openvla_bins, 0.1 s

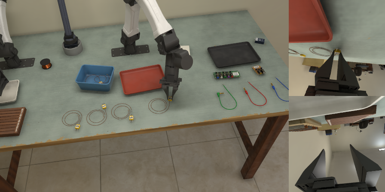R -636 -6 1097, 17 87 -46, 98 -12 14, 75. L 112 6 1154, -6 97 25, 98 10 -15, 15. Camera 1692, -5 -66 -75

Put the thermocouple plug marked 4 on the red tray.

128 128 128 128 128 128 255 127 127 129 129 127 129 34
